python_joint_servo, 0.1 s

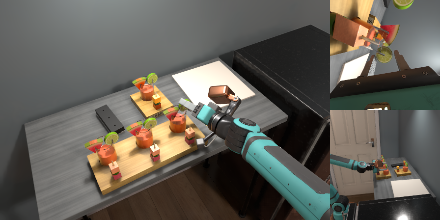R joints -2 -32 140 111 23 -62, 524 97 1003, 90 40 -16, -12 58 81, 51. Base. Camera -83 330 1625, 69 -18 -70, -29 -96 -5
arm.servo_j([-0.033, -0.552, 2.446, 1.943, 0.405, -1.081])
arm.gripper.move(0.051)
base.move(0.000, 0.000, 0.000)

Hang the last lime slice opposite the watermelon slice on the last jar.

arm.servo_j([0.007, -0.549, 2.421, 1.802, 0.427, -0.941])
